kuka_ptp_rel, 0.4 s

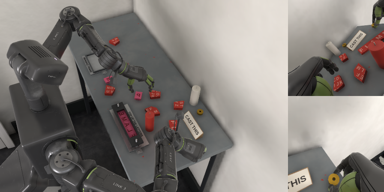R joints 93 54 -106 117 38 -75 136, 543 -234 29, 38 30 -87, 63 -78 1, 13, tips 15 27 124, 15 66 125, 6 45 63, -10 42 56, -22 42 51. L joints 109 49 -103 131 56 -63 71, 441 98 108, 15 -5 -99, -91 38 -15, 66, tips 15 -6 125, 24 -88 126, 7 -87 125, -10 -41 66, -21 -40 59. Torso joints 293. Base. Camera 78 -719 1116, 27 59 -76, 91 -42 0

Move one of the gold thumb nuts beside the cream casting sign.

R: PTP_REL {A1 -0.76, A2 -0.41, A3 -0.25, A4 -0.58, A5 -0.63, A6 0.13, A7 0.09}
R: GRIP(0.0)
L: PTP_REL {A1 -0.01, A2 0.01, A3 0.00, A4 -0.04, A5 0.02, A6 0.02, A7 -0.05}
L: GRIP(65.9)
